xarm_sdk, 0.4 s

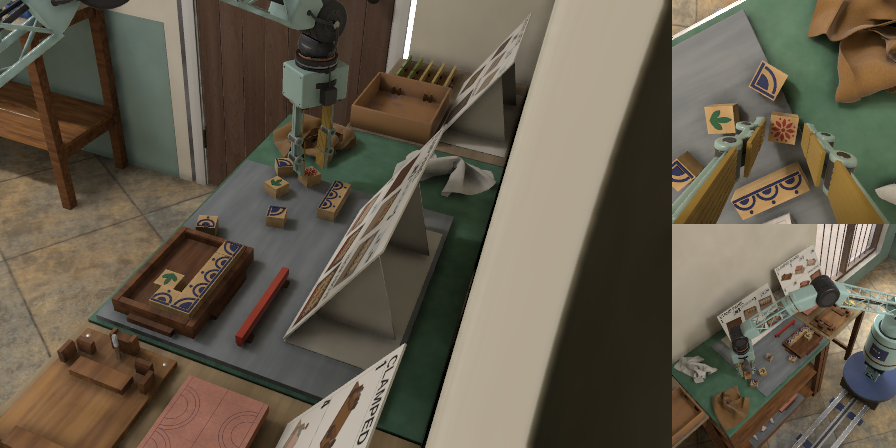R 922 -467 892, -1 0 -100, 84 -55 0, 52. Base. Camera -201 -897 1645, 75 24 -61, 35 -93 7
arm.set_servo_cartesian([921.9, -467.1, 891.7, -179.7, 0.2, 56.9])
arm.set_gripper_position(249)
base.move(0.0, 0.0, 0.0)

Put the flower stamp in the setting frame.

arm.set_servo_cartesian([922.0, -466.6, 876.6, -179.9, 0.2, 56.9])
base.move(0.1, 0.0, 0.0)
